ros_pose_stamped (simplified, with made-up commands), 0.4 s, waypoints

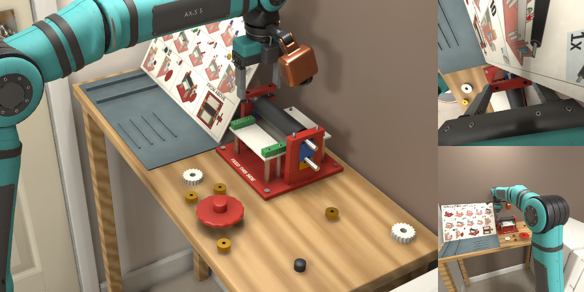R 763 36 138, 0 0 -100, 99 -11 0, 80. Base. Camera -31 -902 837, 49 66 -57, 81 -59 0
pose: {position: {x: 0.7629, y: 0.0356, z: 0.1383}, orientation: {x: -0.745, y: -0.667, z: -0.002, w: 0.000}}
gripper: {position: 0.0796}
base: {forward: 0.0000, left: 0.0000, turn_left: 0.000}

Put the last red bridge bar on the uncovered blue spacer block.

pose: {position: {x: 0.7626, y: 0.0363, z: 0.1275}, orientation: {x: -0.745, y: -0.667, z: -0.002, w: 0.000}}
gripper: {position: 0.0676}
base: {forward: 0.0000, left: -0.0002, turn_left: 0.000}
